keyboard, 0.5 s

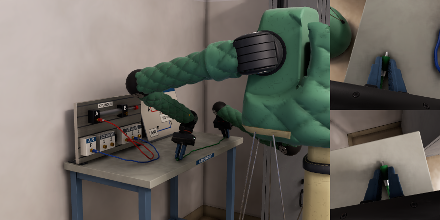R 376 564 2544, 26 87 42, 85 0 -53, 13. L 68 563 2048, -26 87 -42, -85 0 53, 13. Base. Camera 1381, 0 16 99, 100 0 0

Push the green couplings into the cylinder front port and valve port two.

R> a5 r35 s8 x13 L> d5 r35 w8 x13
